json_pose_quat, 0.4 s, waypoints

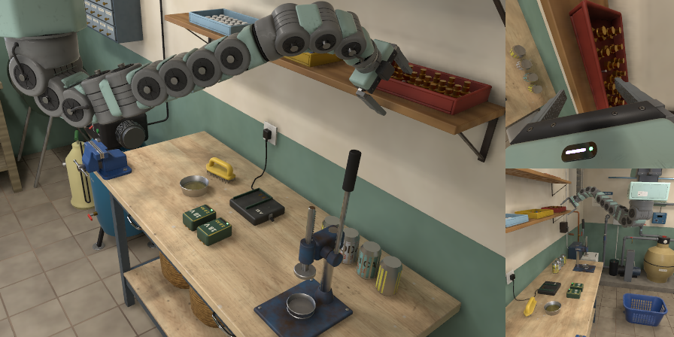R 587 694 1524, 0 78 -62, 0 62 78, 110. Base. Camera 1263 -254 1906, -69 53 -49, 59 81 3
{"arm": {"position": [0.587, 0.694, 1.524], "rotation": [0.001, 0.001, -0.901, -0.434], "gripper": 0.110}, "base": [0.000, 0.000, 0.000]}

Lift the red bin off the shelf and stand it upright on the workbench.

{"arm": {"position": [0.585, 0.688, 1.498], "rotation": [0.005, 0.013, -0.906, -0.423]}}
